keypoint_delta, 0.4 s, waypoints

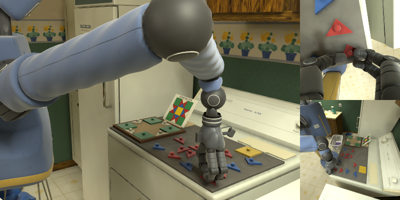R 196 494 925, 0 100 0, 25 0 -97, 15, tips 0 -20 159, 15 18 160, -15 18 160. Base. Camera 523, 0 25 97, 100 -1 0

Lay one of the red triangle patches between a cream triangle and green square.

R500509500504500488498501512t500506500i500494500m500492500 B500500500
